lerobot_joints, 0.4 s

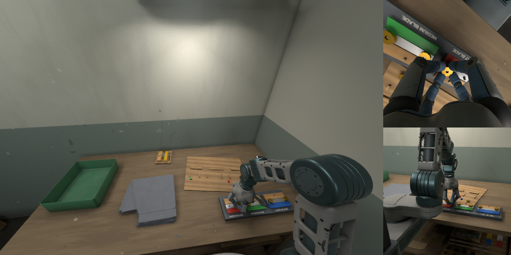R joints 86 -89 15 129 0 36 -74, 372 -149 59, 0 0 -100, 22 98 0, 17, tips 0 -17 156, 17 0 157, 0 19 157, -18 0 156. Torso joints 576. Base. Camera 29 152 771, 85 -10 -52, -12 -99 0
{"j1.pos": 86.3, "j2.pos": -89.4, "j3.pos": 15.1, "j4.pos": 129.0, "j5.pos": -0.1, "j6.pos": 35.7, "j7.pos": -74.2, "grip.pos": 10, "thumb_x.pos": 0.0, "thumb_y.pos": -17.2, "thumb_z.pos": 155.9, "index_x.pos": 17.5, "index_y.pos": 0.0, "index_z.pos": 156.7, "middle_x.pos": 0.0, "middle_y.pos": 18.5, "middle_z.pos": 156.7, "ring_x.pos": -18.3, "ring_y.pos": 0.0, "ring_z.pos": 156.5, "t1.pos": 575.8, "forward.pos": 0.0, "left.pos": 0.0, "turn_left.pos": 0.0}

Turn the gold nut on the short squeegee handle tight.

{"j1.pos": 84.0, "j2.pos": -87.3, "j3.pos": 14.2, "j4.pos": 130.3, "j5.pos": 0.0, "j6.pos": 35.6, "j7.pos": -20.7, "grip.pos": 1, "thumb_x.pos": 0.0, "thumb_y.pos": 0.2, "thumb_z.pos": 146.0, "index_x.pos": -11.6, "index_y.pos": 0.0, "index_z.pos": 138.1, "middle_x.pos": 0.0, "middle_y.pos": -11.1, "middle_z.pos": 137.7, "ring_x.pos": 10.2, "ring_y.pos": 0.0, "ring_z.pos": 138.2, "t1.pos": 575.9, "forward.pos": 0.0, "left.pos": 0.0, "turn_left.pos": 0.0}
